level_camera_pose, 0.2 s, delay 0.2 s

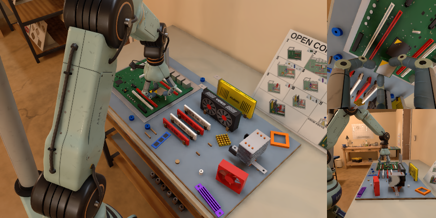R -43 662 733, 2 100 0, 74 -1 67, 35, tips 0 -22 130, 25 11 132, -24 11 132. Base. Camera 726, -3 71 70, 100 4 0
R489666433502600500574499567035t500500500i500500500m500500500 B500500500

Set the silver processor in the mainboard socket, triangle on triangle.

R484669444500600501583500556020i492499497m507499497
